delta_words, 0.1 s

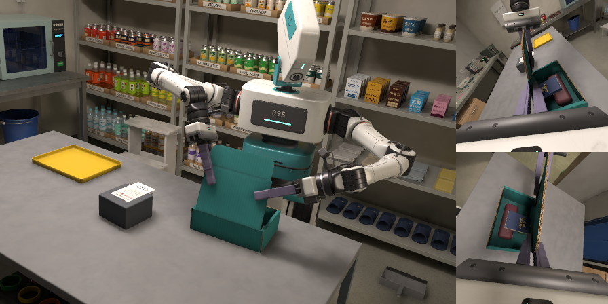R 7 558 1162, 30 83 -48, -39 -35 -85, 8. L 143 561 1096, -88 40 26, 41 36 84, 7. Base. Camera 718, 4 37 93, 100 -9 0

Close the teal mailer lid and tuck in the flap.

R right 3 down 4 away 8 tipnear 6 cw 1 tipleft 2 open 20 L right 3 down 5 away 7 tipnear 5 cw 1 tipleft 2 close 7 B500500500
